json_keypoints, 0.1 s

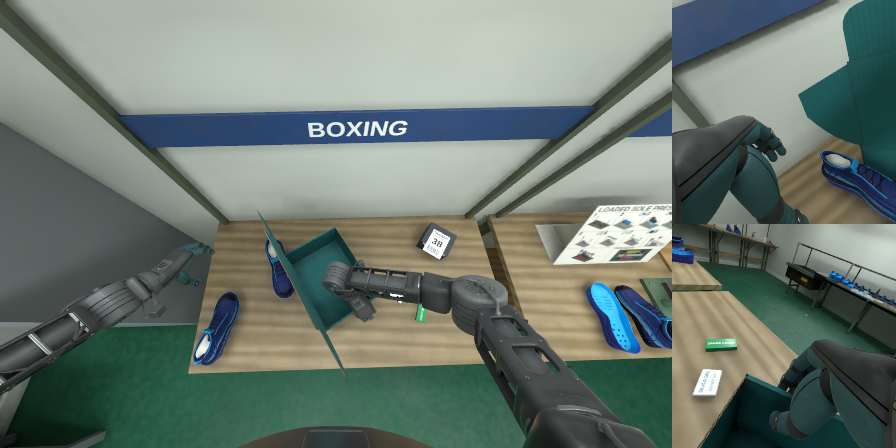R 291 -111 122, 13 -22 -97, -86 -51 0, 21, tips 15 29 124, 21 64 125, 4 65 125, -12 65 122. L 379 399 304, 13 -21 -97, -97 19 -17, 76, tips 15 -1 124, 21 -92 125, 4 -92 125, -12 -93 122. Base. Head 0 66. Camera 220 0 977, 41 0 -91, 0 -100 0
{"right": {"points": [275.0, -84.7, 238.0, 308.0, -100.4, 121.9, 273.2, -121.4, 122.0], "thumb": [15.3, 28.9, 123.8], "index": [21.0, 64.3, 125.1], "middle": [4.1, 64.8, 125.2], "ring": [-12.4, 65.0, 121.7]}, "left": {"points": [363.6, 424.8, 420.4, 332.8, 408.2, 296.0, 425.6, 389.8, 312.5], "thumb": [15.1, -1.3, 124.4], "index": [21.0, -92.3, 125.2], "middle": [4.1, -92.3, 125.3], "ring": [-12.5, -93.2, 121.6]}, "base": [0.0, 0.0, 0.000], "head": [0.002, 1.149]}

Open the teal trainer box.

{"right": {"points": [274.0, -84.7, 236.5, 303.4, -102.1, 120.4, 276.0, -118.7, 120.3], "thumb": [15.8, 37.6, 121.9], "index": [21.0, 58.5, 123.7], "middle": [4.1, 60.8, 124.3], "ring": [-12.4, 65.5, 121.7]}, "left": {"points": [363.5, 424.5, 420.3, 332.7, 407.9, 295.9, 425.4, 389.4, 312.4], "thumb": [15.2, -1.7, 123.9], "index": [21.0, -93.0, 125.0], "ring": [-12.5, -93.1, 121.6]}}
